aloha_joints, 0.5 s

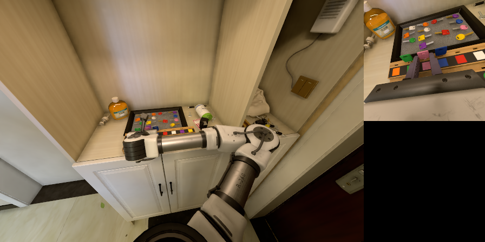R joints 60 97 -84 145 -141 87 91, 707 56 59, 86 -4 -50, -5 -100 0, 26. Torso joints 686. Base. Head -12 38. Camera 255 -18 456, 77 -17 -61, -21 -98 0
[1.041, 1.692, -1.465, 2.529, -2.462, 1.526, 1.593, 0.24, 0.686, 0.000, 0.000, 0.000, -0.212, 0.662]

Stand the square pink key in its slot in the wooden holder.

[1.041, 1.692, -1.465, 2.529, -2.462, 1.526, 1.593, 0.33, 0.686, 0.000, 0.000, 0.000, -0.213, 0.662]
